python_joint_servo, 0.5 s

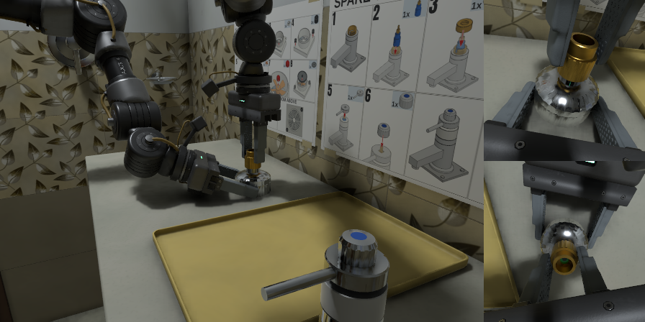R joints 93 6 -109 64 -74 11 153, 613 -109 76, 0 0 -100, 7 100 0, 32. L joints 82 -9 -144 84 11 -62 -53, 604 -104 14, 82 -43 -37, -47 -88 0, 71. Torso joints 769. Camera 210 -609 264, 57 76 -30, 80 -60 -1
right.servo_j([1.628, 0.105, -1.906, 1.116, -1.300, 0.196, 2.669])
right.gripper.move(0.032)
left.servo_j([1.435, -0.156, -2.515, 1.474, 0.193, -1.078, -0.920])
left.gripper.move(0.071)
torso.move(0.769)

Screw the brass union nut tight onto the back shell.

right.servo_j([1.628, 0.104, -1.906, 1.115, -1.300, 0.196, 2.668])
right.gripper.move(0.050)
left.servo_j([1.431, -0.154, -2.505, 1.472, 0.183, -1.084, -0.920])
left.gripper.move(0.094)
